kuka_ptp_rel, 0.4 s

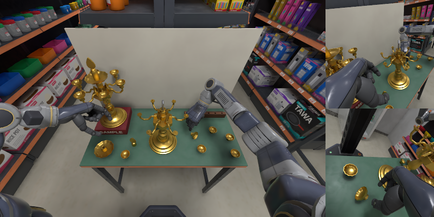R joints 22 65 -61 39 87 -106 -118, 525 -169 85, -1 3 -100, -69 73 3, 21, tips 14 22 124, 15 72 127, 7 44 74, -10 40 65, -21 39 58. L joints 91 64 -70 118 103 -71 5, 387 212 292, -6 -52 -85, -90 40 -18, 32, tips 15 -14 124, 15 -79 125, 6 -43 74, -10 -40 66, -21 -39 59. Torso joints 592. Base. Head 0 47. Camera 114 1 673, 68 0 -73, 0 -100 0

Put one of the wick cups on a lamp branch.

R: PTP_REL {A1 -3.29, A2 -0.28, A3 -1.69, A4 -5.48, A5 -2.46, A6 0.86, A7 -3.36}
R: GRIP(23.0)
R: SET_thumb({thumb_x 1.0, thumb_y 0.8, thumb_z 0.0})
R: SET_index({index_x 0.5, index_y -3.7, index_z -0.7})
R: SET_ring({ring_x 0.0, ring_y -0.1, ring_z 1.1})
R: SET_little({little_x -0.2, little_y -0.1, little_z 1.4})
L: GRIP(32.0)
